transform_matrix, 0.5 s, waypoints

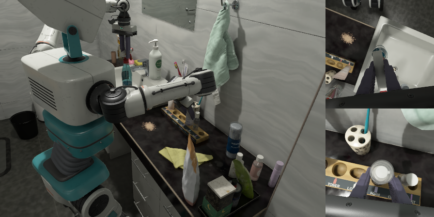R 595 -192 81, 48 -12 -87, -25 -97 0, 42. L 488 200 354, -1 0 -100, -19 98 0, 21. Base. Camera -342 -742 778, 67 53 -52, 64 -77 3
right matrix: 0.841 -0.246 0.482 0.595 -0.212 -0.969 -0.124 -0.192 0.498 0.002 -0.867 0.081; gripper: 0.042
left matrix: -0.981 -0.193 -0.007 0.488 -0.193 0.981 -0.002 0.200 0.007 -0.001 -1.000 0.354; gripper: 0.021
base: 0.000 0.000 0.000

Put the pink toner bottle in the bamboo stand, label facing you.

right matrix: 0.842 -0.235 0.485 0.595 -0.203 -0.972 -0.118 -0.192 0.499 0.001 -0.866 0.081; gripper: 0.054
left matrix: -0.981 -0.195 0.002 0.489 -0.195 0.981 0.003 0.200 -0.002 0.003 -1.000 0.353; gripper: 0.017
base: -0.001 0.000 0.000
